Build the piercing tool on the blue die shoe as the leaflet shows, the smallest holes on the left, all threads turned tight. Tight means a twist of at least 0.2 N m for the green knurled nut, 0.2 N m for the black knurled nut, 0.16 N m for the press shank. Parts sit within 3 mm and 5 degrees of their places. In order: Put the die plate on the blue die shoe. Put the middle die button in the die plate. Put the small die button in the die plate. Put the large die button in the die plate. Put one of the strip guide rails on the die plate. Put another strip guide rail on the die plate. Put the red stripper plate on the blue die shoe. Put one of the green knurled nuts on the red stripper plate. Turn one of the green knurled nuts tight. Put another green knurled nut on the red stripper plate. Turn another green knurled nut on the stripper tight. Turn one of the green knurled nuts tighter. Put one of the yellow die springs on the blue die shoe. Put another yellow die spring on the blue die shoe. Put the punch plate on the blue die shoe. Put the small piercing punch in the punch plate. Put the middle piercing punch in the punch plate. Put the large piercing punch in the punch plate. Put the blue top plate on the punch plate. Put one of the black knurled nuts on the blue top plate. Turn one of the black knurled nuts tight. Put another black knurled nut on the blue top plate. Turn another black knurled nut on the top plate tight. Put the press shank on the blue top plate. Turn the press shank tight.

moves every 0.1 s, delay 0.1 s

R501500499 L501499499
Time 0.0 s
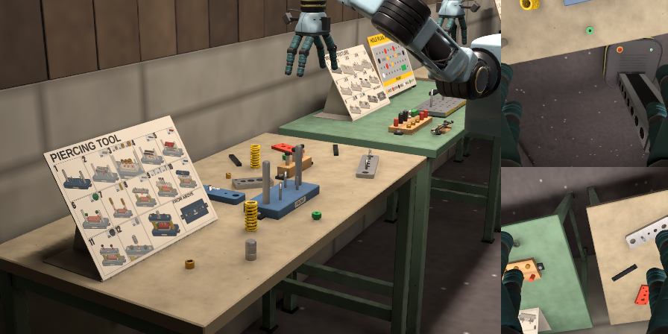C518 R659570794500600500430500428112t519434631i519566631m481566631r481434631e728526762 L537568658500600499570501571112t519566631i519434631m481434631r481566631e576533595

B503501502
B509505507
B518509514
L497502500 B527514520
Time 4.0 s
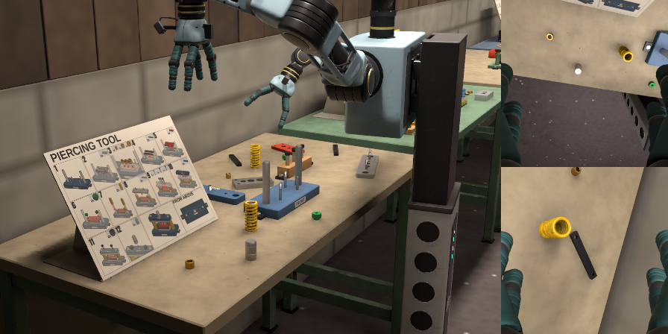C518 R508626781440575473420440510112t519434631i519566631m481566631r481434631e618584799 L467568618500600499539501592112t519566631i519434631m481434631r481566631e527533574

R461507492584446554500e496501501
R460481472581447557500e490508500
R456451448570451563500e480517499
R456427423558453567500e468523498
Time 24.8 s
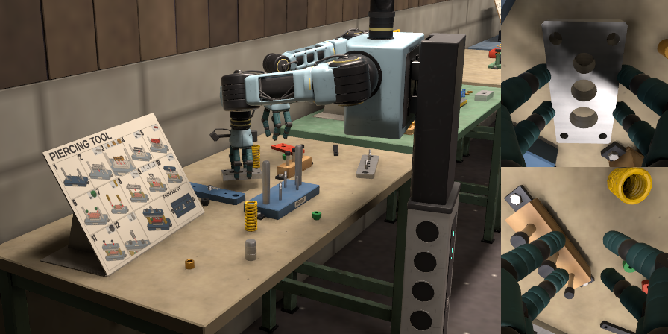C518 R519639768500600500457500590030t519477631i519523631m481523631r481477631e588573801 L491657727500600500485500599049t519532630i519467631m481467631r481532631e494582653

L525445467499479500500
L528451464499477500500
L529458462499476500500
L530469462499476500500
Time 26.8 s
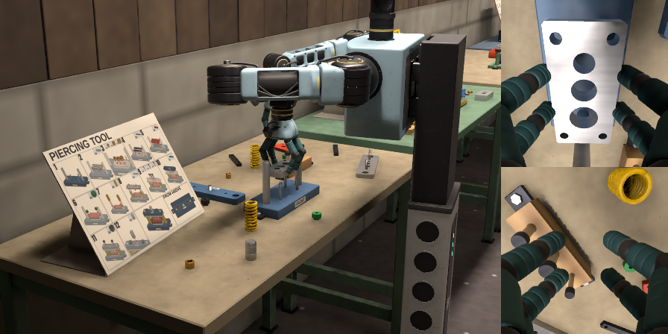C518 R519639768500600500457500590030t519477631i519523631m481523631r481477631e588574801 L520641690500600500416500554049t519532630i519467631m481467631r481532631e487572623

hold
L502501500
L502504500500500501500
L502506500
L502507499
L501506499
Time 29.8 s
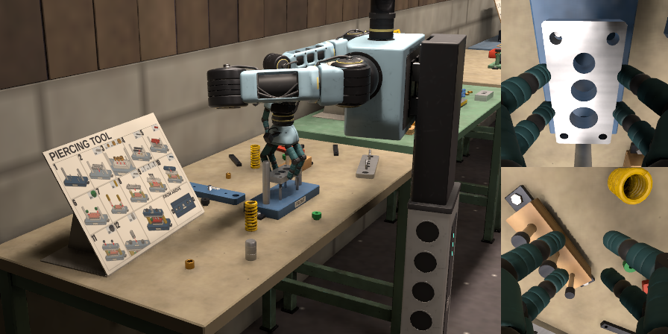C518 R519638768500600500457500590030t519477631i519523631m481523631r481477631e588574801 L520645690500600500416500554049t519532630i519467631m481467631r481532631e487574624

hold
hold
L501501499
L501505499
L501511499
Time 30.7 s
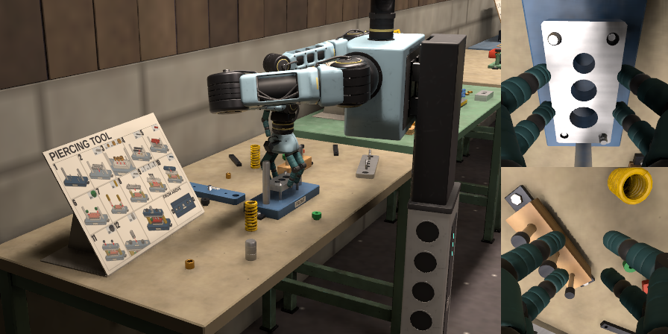C518 R519638768500600500457500590030t519477631i519523631m481523631r481477631e588574801 L520651690500600500416500554049t519532630i519467631m481467631r481532631e487578625

L501514500t500501500i500499500m500499500r500501500
L501507499t500503500i500497500m500497500r500503500
L501502499t500505500i500496500m500496500r500505500
Lt500508500i500494500m500493500r500508500
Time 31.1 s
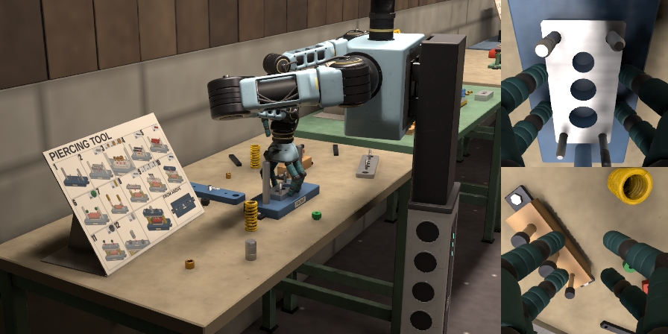C518 R519639768500600500457500590030t519477631i519523631m481523631r481477631e588574801 L520657691500600500416500554053t519534631i519464631m481464631r481534631e487580626

Li500495500m500495500r500506500
Lt500503500i500497500m500497500
Li500499500r500501500
L501495499
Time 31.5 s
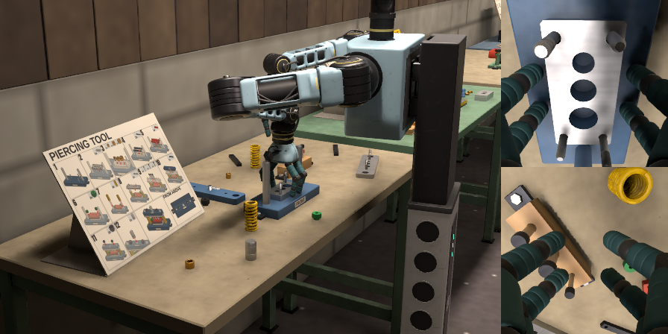C518 R519639768500600500457500590030t519477631i519523631m481523631r481477631e588574801 L521657691500600500416500554066t519541631i519459631m481459631r481541631e487581626

L501487499
L500473499
L500456499e499476497
L499443497t500487500i500512500m500512500r500488500
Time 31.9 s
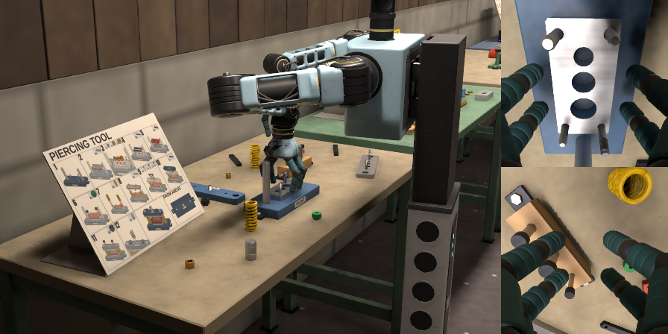C518 R519639768500600500457500590030t519477631i519523631m481523631r481477631e588574801 L521652690500600500416500554066t519541631i519459631m481459631r481541631e487579625

L497435492
L491432480499500499500t500488500i500512500m500512500r500488500
L482431464t500497500i500505499m500505499r500495499
L474435449t500488498i500518496m500518496r500482496
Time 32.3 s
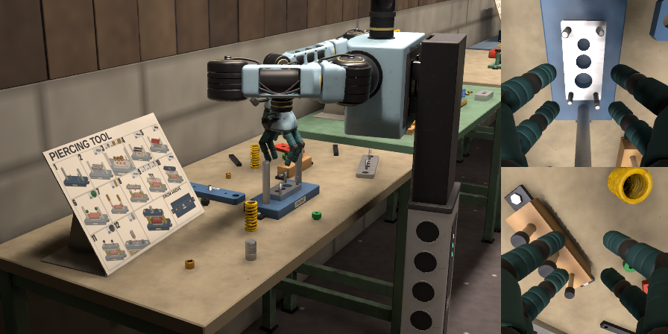C518 R519639768500600500457500590030t519477631i519523631m481523631r481477631e588573801 L519632687499600500416499554041t519528631i519470631m481470631r481529631e487569620

L468443437t500497500i500506499m500506499r500494499
L465457430t500489497i500517495m500517495r500483495
L463473427t500504501i500495502m500495502r500506502
L462487426
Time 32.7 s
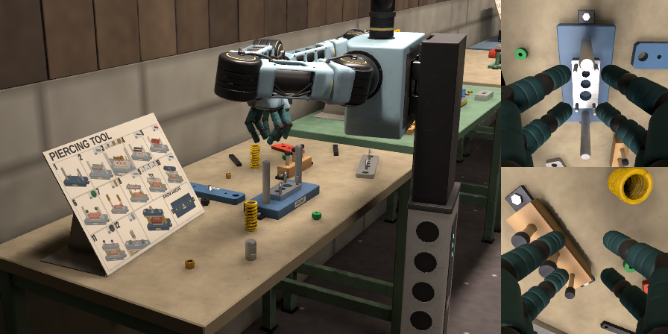C518 R519639768500600500457500590030t519477631i519523631m481523631r481477631e588573801 L509616671500600501416499554023t519521630i519481629m481481629r481518629e493563596

L462495427
L462499426499500500500
L462500426
L463503426
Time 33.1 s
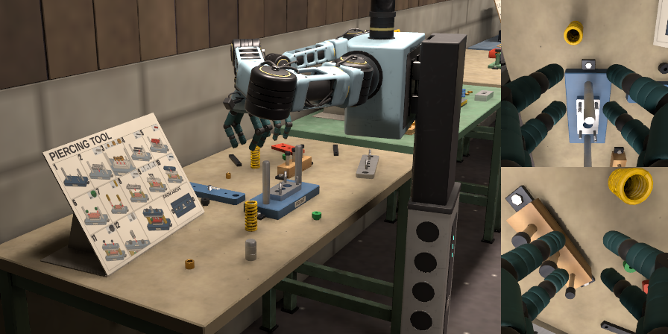C518 R519638768500600500457500590030t519477631i519523631m481523631r481477631e588573801 L497613648500600501416500554034t519525631i519476631m481475631r481525631e509567573

L463510426
L462523426
Re499500499 L462539426499499500500e537511484
L462553426e530509489
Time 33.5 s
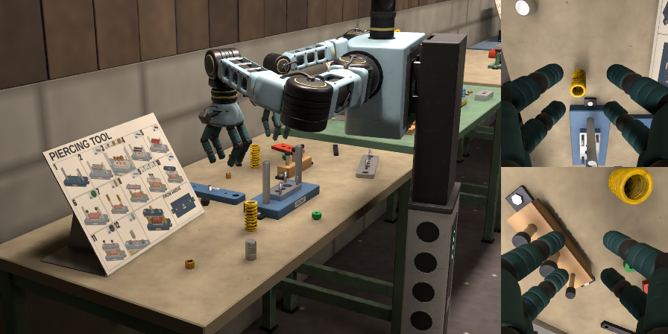C518 R519638768500600500457500590030t519477631i519523631m481523631r481477631e588573801 L484615626500600501416500554034t519526631i519475631m481475631r481526631e526570562

L463561427e521507493
L467564433e510504497
L474565444
L483559460
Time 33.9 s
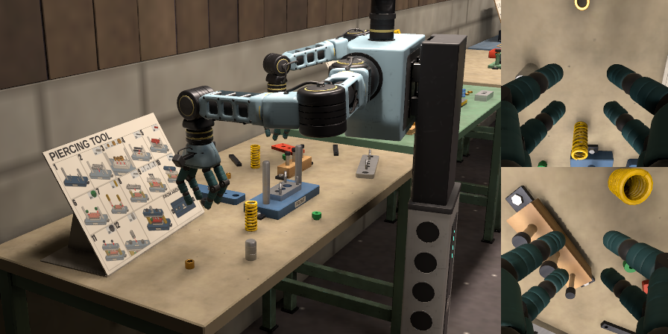C518 R519638768500600500457500590030t519477631i519523631m481523631r481477631e588573801 L470635601502600501416501554034t519526631i519475631m481475631r481526631e533573559

L491547477
L497532489
L500518495
hold
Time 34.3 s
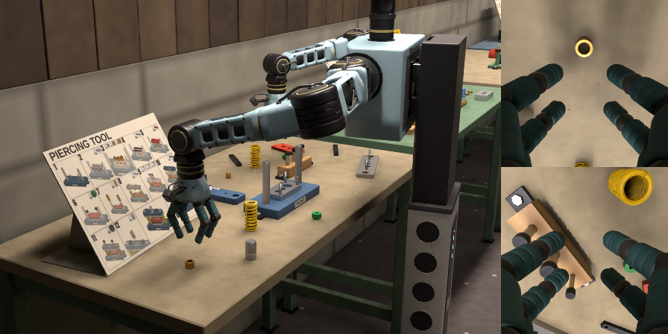C518 R519638768500600500457500590030t519477631i519523631m481523631r481477631e588573801 L467650593501600500416501554034t519526631i519475631m481475631r481526631e532573560

L501502499
hold
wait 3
L501499502
hold
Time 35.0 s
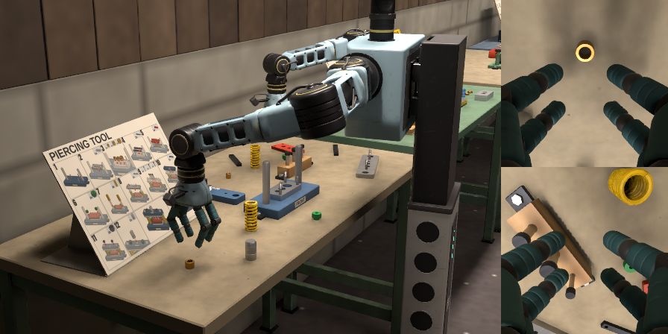C518 R519638768500600500457500590030t519477631i519523631m481523631r481477631e588573801 L467651593501600500416501554034t519526631i519475631m481475631r481526631e531573560

hold
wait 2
L501502500
L500506499
L500514498500500501500
